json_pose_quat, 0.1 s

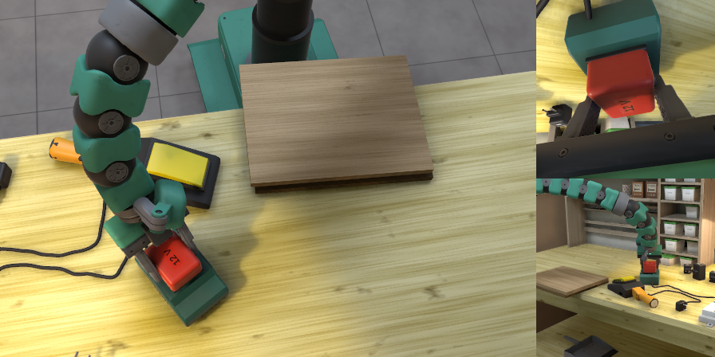R 668 -402 80, 46 22 -86, -42 91 0, 60. Camera 952 -366 973, -39 15 -91, 27 96 4
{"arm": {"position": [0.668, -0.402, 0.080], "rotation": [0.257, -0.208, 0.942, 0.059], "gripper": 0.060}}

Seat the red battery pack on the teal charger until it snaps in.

{"arm": {"position": [0.667, -0.402, 0.064], "rotation": [0.252, -0.207, 0.943, 0.060], "gripper": 0.050}}
